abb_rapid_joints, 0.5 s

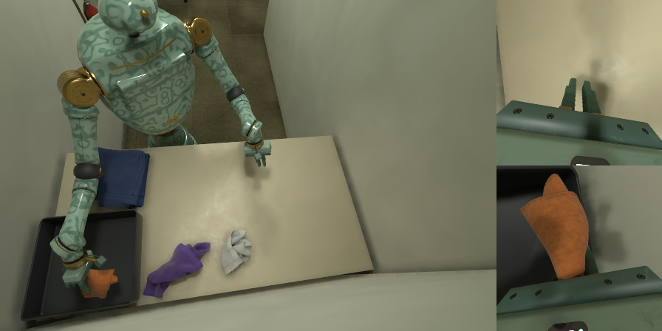R joints 25 27 27 79 35 -85 -62, 510 -623 159, 51 -36 -78, 64 -44 63, 14. L joints 38 14 -28 95 55 -120 20, 561 182 179, 43 4 -90, -67 -65 -35, 13. Torso joints 411. Base. Camera 808 -260 1186, -25 35 -90, 67 74 10
T_ROB_R: MoveAbsJ [25.3,27.2,27.5,78.8,35.3,-85.1,-62.3], vmax, fine, tool0;
T_ROB_R: g_MoveTo 13.9;
T_ROB_L: MoveAbsJ [38.2,13.6,-27.5,94.9,55.0,-120.3,19.6], vmax, fine, tool0;
T_ROB_L: g_MoveTo 12.8;
Set_torso [410.8];
Set_base [0.0,0.0,0.0];

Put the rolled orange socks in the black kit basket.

T_ROB_R: MoveAbsJ [24.6,26.7,26.8,74.5,35.1,-84.0,-62.2], vmax, fine, tool0;
T_ROB_R: g_MoveTo 9.6;
Set_base [-0.1,-0.2,0.0];
